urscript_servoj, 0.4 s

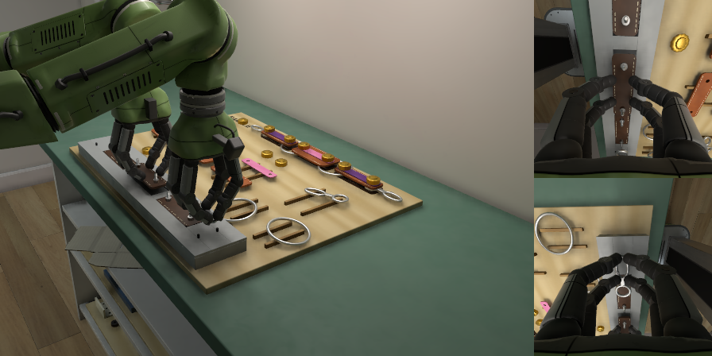R joints 4 -65 83 91 127 139 -58, 313 -215 78, 0 0 -100, -100 0 0, 1, tips 19 -8 146, 18 8 146, -18 8 146, -18 -11 147. L joints -41 -46 81 73 127 139 -12, 312 -6 64, 0 0 -100, 100 0 0, 16, tips 18 15 146, 18 -17 147, -18 -17 146, -18 18 146. Torso joints 701. Base. Camera -7 -791 442, 54 72 -43, 81 -59 2
servoj([0.0768, -1.1405, 1.4445, 1.5883, 2.2127, 2.4282, -1.0115]) # right
rq_move(254) # right
set_thumb([0.019, -0.008, 0.146]) # right
set_index([0.018, 0.008, 0.146]) # right
set_middle([-0.018, 0.008, 0.146]) # right
set_ring([-0.018, -0.011, 0.147]) # right
servoj([-0.7191, -0.7952, 1.4191, 1.2684, 2.2112, 2.4307, -0.2104]) # left
rq_move(223) # left
set_thumb([0.018, 0.015, 0.146]) # left
set_index([0.018, -0.017, 0.147]) # left
set_middle([-0.018, -0.017, 0.146]) # left
set_ring([-0.018, 0.018, 0.146]) # left
set_torso([0.701])
set_base([0.000, 0.000, 0.0000])

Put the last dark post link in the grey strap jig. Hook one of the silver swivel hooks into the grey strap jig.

servoj([0.0759, -1.1100, 1.3841, 1.6194, 2.2069, 2.4251, -0.9613]) # right
rq_move(255) # right
set_thumb([0.019, -0.001, 0.143]) # right
set_index([0.018, -0.003, 0.141]) # right
set_middle([-0.018, -0.003, 0.141]) # right
set_ring([-0.018, 0.002, 0.141]) # right
servoj([-0.7094, -0.8055, 1.4250, 1.2586, 2.2309, 2.4032, -0.2004]) # left
rq_move(253) # left
set_thumb([0.018, 0.006, 0.142]) # left
set_index([0.018, -0.002, 0.141]) # left
set_middle([-0.018, -0.006, 0.141]) # left
set_ring([-0.018, 0.005, 0.141]) # left
set_torso([0.697])
set_base([0.000, 0.000, 0.0001])
